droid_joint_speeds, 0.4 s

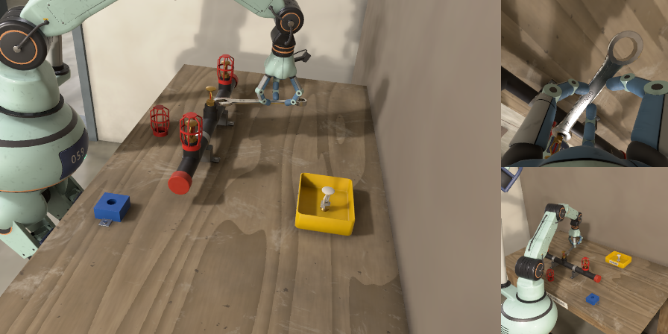R joints -20 44 69 7 59 93, 560 249 926, -4 15 -99, 23 -96 -15, 37, tips 0 0 138, 29 27 134, -27 29 133. Torso joints 268. Base. Camera 639 -943 1471, -10 83 -55, 99 16 7

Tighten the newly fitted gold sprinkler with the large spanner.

[0.03, -0.02, 0.04, 0.11, -0.02, -0.05, 0.73, 0.000, 0.000, 0.000, 0.000, 0.000, 0.000, 0.000, 0.000, 0.000, 0.000, 0.000, 0.000, 0.000]
